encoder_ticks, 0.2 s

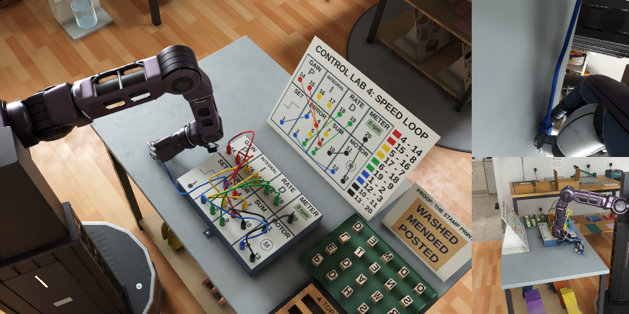R joints 24 110 -113 100 8 69 -65, 95 -379 10, 71 41 -57, -51 86 -3, 0, tips 13 31 104, 13 50 106, 6 37 55, -8 33 49, -18 33 44. Torso joints 581. Base. Camera -690 -292 1170, 49 -21 -85, -39 -92 1
2319,3298,759,3184,2139,2837,1305,0,13,31,104,13,50,106,6,37,55,-8,33,49,-18,33,44,581,0,0,2048

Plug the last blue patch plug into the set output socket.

2297,3345,795,3231,2117,2800,1343,0,14,42,100,15,36,101,6,37,54,-8,34,48,-17,34,43,581,0,0,2048
